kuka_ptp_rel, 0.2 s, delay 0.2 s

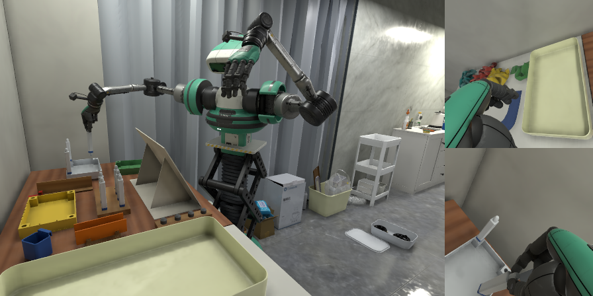R joints -9 99 9 91 -117 94 -76, 401 -632 235, 1 0 -100, -20 -98 0, 0, tips 15 36 124, 17 57 125, 7 45 63, -10 43 56, -22 42 51. L joints 90 49 -40 103 66 -109 39, 499 239 461, 1 0 -100, -100 0 -1, 96, tips 15 12 123, 21 -106 124, 4 -106 125, -13 -107 122, -28 -104 102. Torso joints 274. Base. Camera 1134 553 479, -85 -47 -25, -49 87 4

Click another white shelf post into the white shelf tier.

R: PTP_REL {A1 -4.86, A2 -4.96, A3 7.96, A4 -2.84, A5 -5.33, A6 2.15, A7 -0.40}
L: PTP_REL {A1 0.15, A2 0.00, A3 0.07, A4 -0.06, A5 0.06, A6 -0.10, A7 -0.05}
SET_torso({t1 -0.9})
